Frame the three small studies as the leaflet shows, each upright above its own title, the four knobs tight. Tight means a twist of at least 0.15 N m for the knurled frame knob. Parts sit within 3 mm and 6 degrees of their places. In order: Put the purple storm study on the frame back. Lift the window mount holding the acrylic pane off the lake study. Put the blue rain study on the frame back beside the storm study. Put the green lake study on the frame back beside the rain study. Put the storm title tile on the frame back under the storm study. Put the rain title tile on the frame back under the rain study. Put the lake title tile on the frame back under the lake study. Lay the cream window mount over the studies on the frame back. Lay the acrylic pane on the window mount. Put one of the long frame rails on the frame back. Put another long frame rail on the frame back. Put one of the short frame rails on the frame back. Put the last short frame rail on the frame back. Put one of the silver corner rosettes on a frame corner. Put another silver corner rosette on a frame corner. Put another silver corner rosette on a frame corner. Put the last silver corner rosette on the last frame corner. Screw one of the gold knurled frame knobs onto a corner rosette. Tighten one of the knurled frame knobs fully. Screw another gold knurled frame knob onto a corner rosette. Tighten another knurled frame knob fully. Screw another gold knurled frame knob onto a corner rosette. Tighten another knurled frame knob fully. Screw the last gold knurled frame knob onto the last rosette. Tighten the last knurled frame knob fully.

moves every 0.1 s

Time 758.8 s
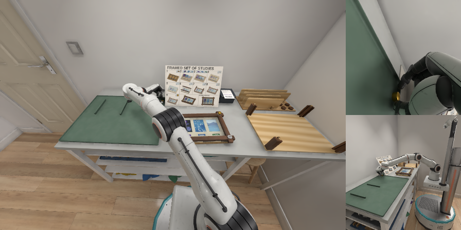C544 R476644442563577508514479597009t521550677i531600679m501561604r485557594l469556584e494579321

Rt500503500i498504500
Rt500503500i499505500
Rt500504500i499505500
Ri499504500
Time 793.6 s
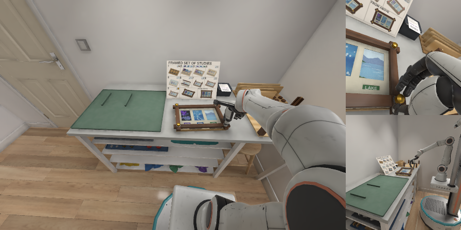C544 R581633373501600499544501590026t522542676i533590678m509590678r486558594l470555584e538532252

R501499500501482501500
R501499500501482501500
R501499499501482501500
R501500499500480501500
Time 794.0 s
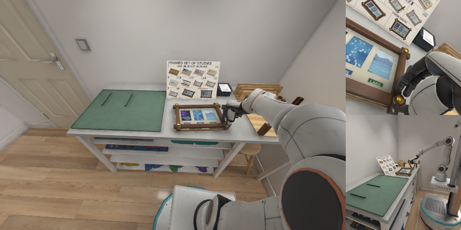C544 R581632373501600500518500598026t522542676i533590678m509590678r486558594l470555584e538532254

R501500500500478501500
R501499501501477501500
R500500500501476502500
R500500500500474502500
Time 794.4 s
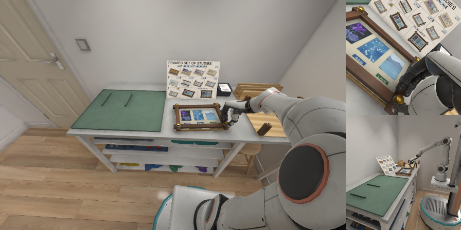C544 R581632373501600500480500598026t522542676i533590678m509590678r486558594l470555584e541532261

R501500500500469501500
R501500500500464501500
R501500500499460501500
R501500499498455501500
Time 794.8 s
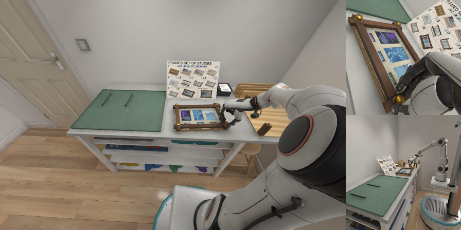C544 R581632374502600501433500575026t522542676i533590678m509590678r486558594l470555584e550534273

R501500500498457502500
R500500500499474502500
R500500500
R500499499499499501500
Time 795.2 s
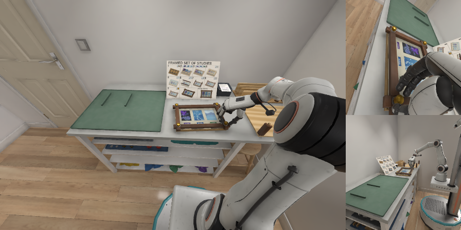C544 R581632374501600501409500542026t522542676i533590678m509590678r486558594l470555584e557537283

hold
hold
R500500499
Rt500502501i500496500m500496500
R500500499t500504501i500494500m500494500
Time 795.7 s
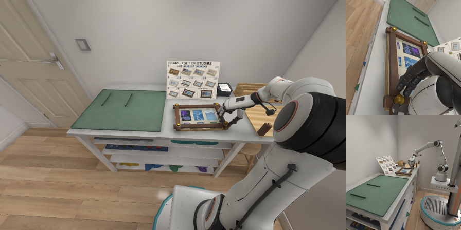C544 R581633373500600500409500542025t522543677i533590678m509589678r486558594l470555584e558538284

Rt500505500i500494500m500494500
Rt500507500i500494500m500494500
Rt500502499i500494499m500494499
Ri500494499m500499499
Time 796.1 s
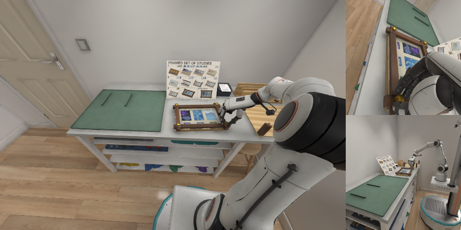C544 R581633373500600500409500542015t522546678i533582678m509583679r486558594l470555584e558538284

Rt500505499i500499500m500498499
Rt500510498i500499499m500496498r500500499l500500499
Rt501513497i499497499m500494498r500500496l501500496
hold
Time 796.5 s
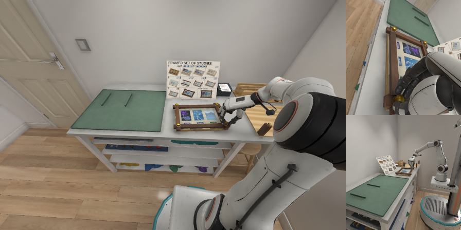C544 R581633373500600500409500542013t522547677i534581678m509582678r486557591l470555582e558538284

R500499499500504500500t500511497i499496499r499500496l501501496
R500499499500522500500r499500496l501501496
R499499499500540499500r500500496
R499499499501545499500t501511497r500501496l500501497
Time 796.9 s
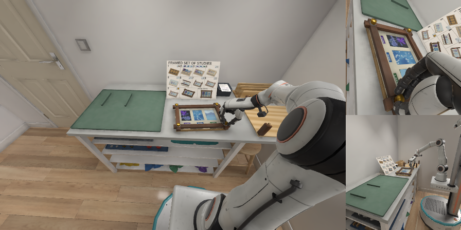C544 R581633373500600499432501574012t521548677i534581678m509582679r486557586l470556577e553535277

R500499499501543499500t502512497i499495498m500493497r500501496l500501497
R500499499502539499500t502514496r500501496l500501497
R500498499502532499500r500501496l500501497
R499498499501527498500l500501498
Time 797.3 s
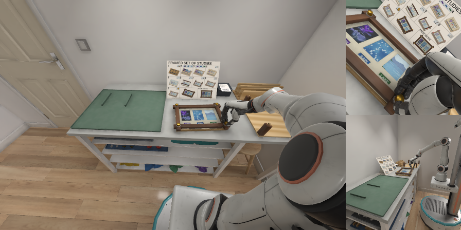C544 R581633373499600499480500598012t521548677i534581678m509583679r486558581l469558573e543532263

R499499499501525498500r499502498l500501499
R499498499501524499500
R500498499501522499500
R500498500500519499500t502512497m499491496r500502499l500501499
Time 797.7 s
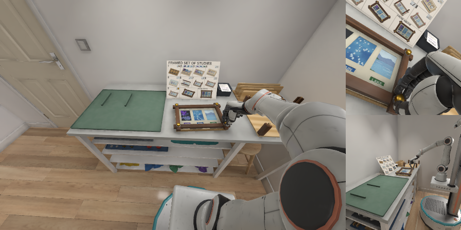C544 R581633373499600500515500599012t521549677i534581678m509583679r486560580l469559573e539532255

R499498500500518499500
R499498500500518499500
R499498500500518499500
R500498500500518499500
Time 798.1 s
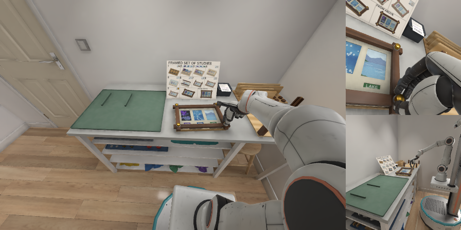C544 R581633373499600500541501591012t522549677i534581678m509583679r486561579l469560572e538532252

R499498500500519499500
R499498500500519499500
R499498500500520499500
R499498500500520499500
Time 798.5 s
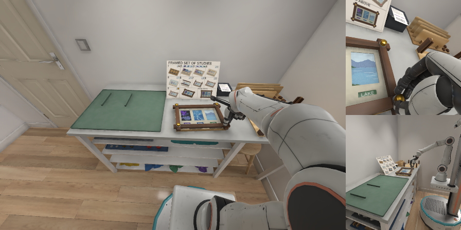C544 R581633373499600501566500575012t522549677i534581678m509583679r486561579l469560572e538532252

R500498500500520499500
R500498500499525499500
R500498500499535499500
R500498501499542499500
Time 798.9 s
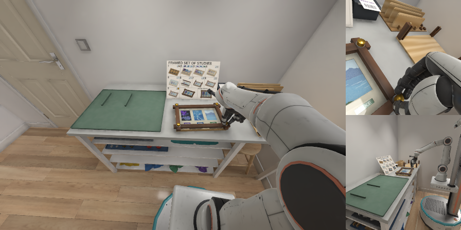C544 R581633373499600501592500539012t522549677i534581678m509583679r486561579l469560572e540532258

R500498501499547499500
R500498500499550499500
R500498500499552499500
R500499500499553500500
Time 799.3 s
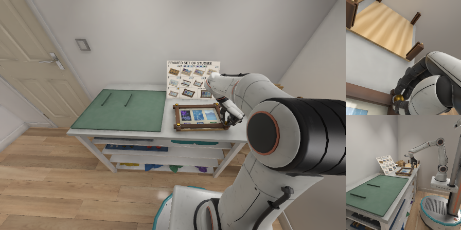C544 R581633373500600502594500465011t522549677i534581678m509582678r486561579l469560572e542534279

R500499500499554500500
R501500500499554501500
R501500499499554501500
R501501499499554501500
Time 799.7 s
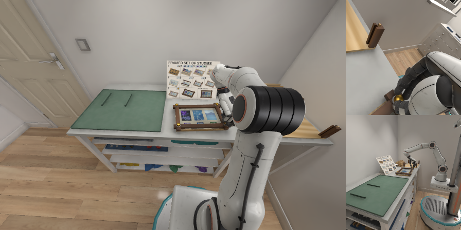C544 R581632373501600502548501412011t522549677i534580678m509581678r486561579l469560572e546543301

R500501499499554501500
R500501498500555501500
R500501498500553502500
R500501498501552502500
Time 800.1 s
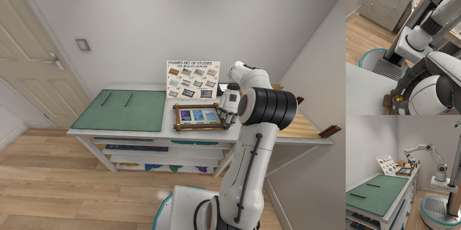C544 R581632373501600500461501408011t522548677i534580678m509581678r486561579l469560572e556550310

R500501498501550501500t501513496m500495498
R500501498501547501500
R500500499501537502500
R500500499501519502500
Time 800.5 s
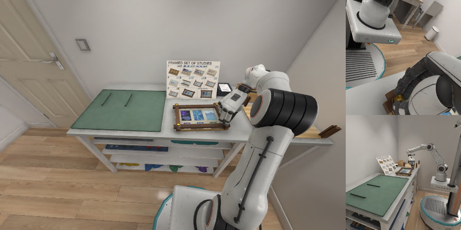C544 R581632373501600499415500447011t522548677i534580678m509581678r486561579l469560572e562549306

R500501499501505501500
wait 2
Rt501507498i499497499m500497499
Rt500501500i500499500m500499500
Rt500499500i500501500m500501500
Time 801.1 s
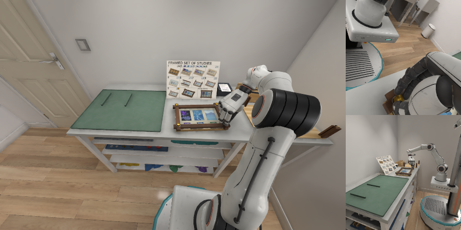C544 R581632373500600500414500448013t522547677i534581678m509582678r486561579l469560572e563549305

Rt500499500i500502500m500502500
Rt500498500i500503500m500503500
Rt500498500i500503500m500503500
Rt500494500i500507500m500508500r500499502l500499502
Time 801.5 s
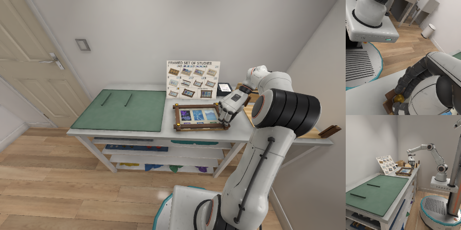C544 R581633373500600500415500448019t522545677i534584678m509585678r486561579l469560572e563549305

Rt500496499m500506499r500500506l501497508
Rt500499499r500498506l501498505
Rr500495506l501498508
R500499499501491500500r500497506l501499506
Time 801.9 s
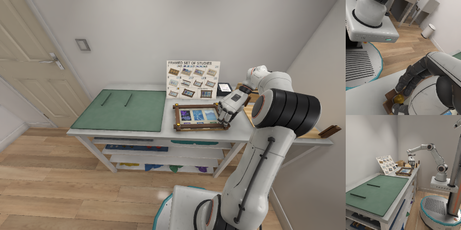C544 R581633373500600500415500448026t522542676i534590678m509591677r486558586l469557579e563549305

R500499499501474500500r500499507
R499499499500460500500
R499499500499452500500l500499501
R499499500498449499500
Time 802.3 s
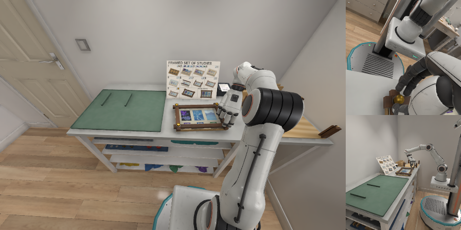C544 R581633373499600502461501408026t522542676i534590678m509591677r486557593l469555584e558550309

R499499500498447499500
R499499500499445499500
R499498500499446499500
R499498500499445499500
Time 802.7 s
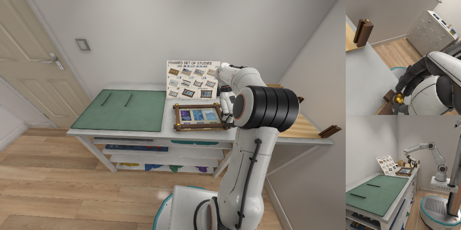C544 R581633373499600501540501408026t522542676i534590678m509591677r486557593l469555584e549545305

R499498500500445499500
R499498499500445499500
R499497499500445499500
R499498499501446499500
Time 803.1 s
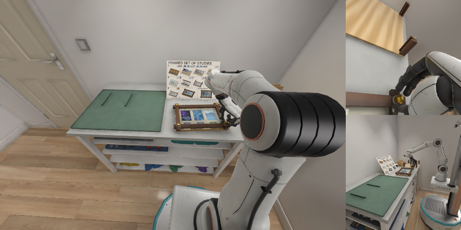C544 R581633373499600499594501467026t522542676i534590678m509591677r486557593l469555584e542536286

R499498499501448499500
R499498499501449500500
R499498499501453500500
R500498498502458500500
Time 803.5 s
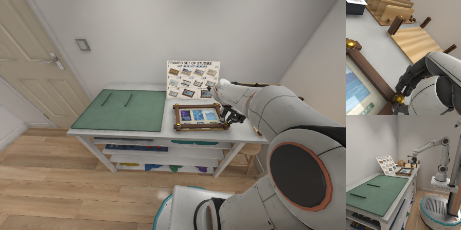C544 R581633374500600498592501539026t522542676i534590678m509591677r486557593l469555584e541532264

R500498498502461500500
R500498499502468500500
R500498499502476500500
R500498499501480501500
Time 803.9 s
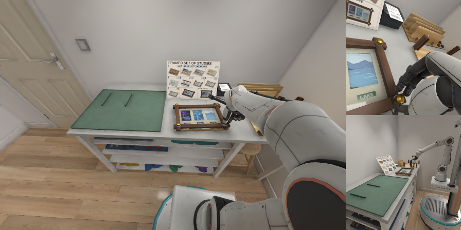C544 R581633373500600499566500575026t522542676i534590678m509591677r486557593l469555584e539532253

R501499499501481501500
R501499499501481501500
R501499499501481500500
R501498500501481500500
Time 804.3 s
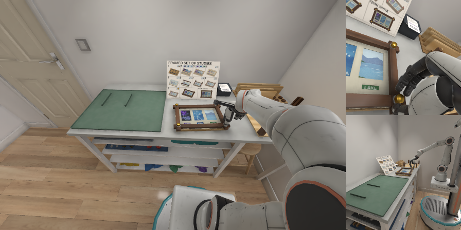C544 R581633373501600499545501589026t522542676i534590678m509591677r486557593l469555584e538532252

R501499500501481501500
R501499500501482501500
R501499499501482501500
R500499499501482501500
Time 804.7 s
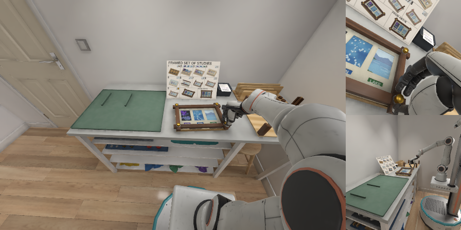C544 R581633373501600500515500599026t522542676i534590678m509591677r486557593l469555584e538532254

R500500500500480501500
R501500500500478501500
R501499500500476501500
R501499500500475501500
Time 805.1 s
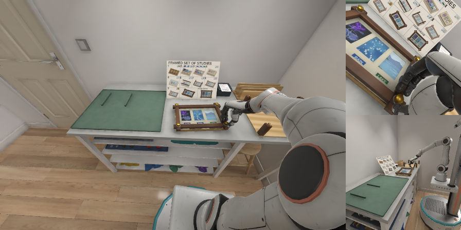C544 R581633373501600500481500598026t522542676i534590678m509591677r486557593l469555584e541532259

R500500500500473502500
R500500499500467502500
R501500499500462501500
R501500500499457501500
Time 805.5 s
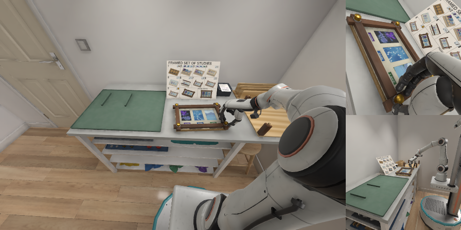C544 R581632373501600501441500581026t522542676i534590678m509591677r486557593l469555584e549533270

R500501500498452501500
R500501500498460502500
R500500500498479502500
hold
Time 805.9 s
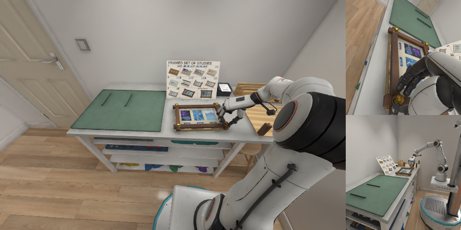C544 R581633373501600501408500538026t522542676i534590678m509591677r486557593l469555584e558538284

hold
hold
Rt500504500i500496500m500496500
hold
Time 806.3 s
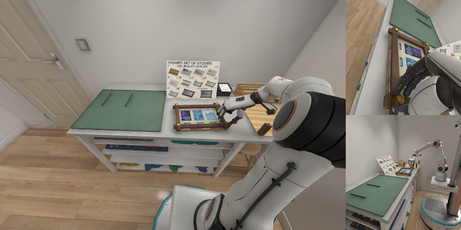C544 R581633373500600500408500539024t522543676i534589678m509590677r486557593l469555584e558538285

Ri500495500
Rt500503500i500495500m500496500
Rt499498500i500495500
Ri500495500m500496500
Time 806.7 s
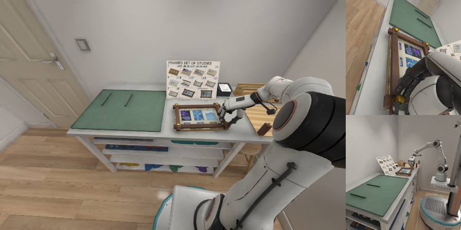C544 R581633373500600500408500539016t521545676i534582678m509584677r486557593l469555584e558538285

Ri499495500m500496500
Ri499497500m500500501
Rt501504499i499499499m500500499
R501500499t501509498i499497498m500498498r500500496l501501497
Rt501510498i499496498m500497498l502501496
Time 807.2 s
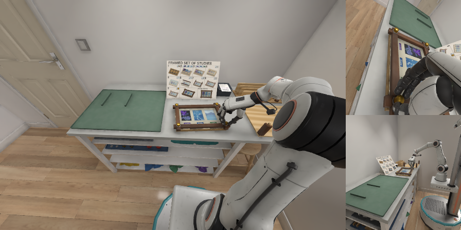C544 R581633373500600500408500539014t522546676i534580678m509583677r486557592l469555584e558538285

Rt500506499i499496499r500500496
R500499499500510500500t500504499r500500496l501501496
R500499500500530500500r500500496
R500499499501544499500t501505499r500501496l500501497
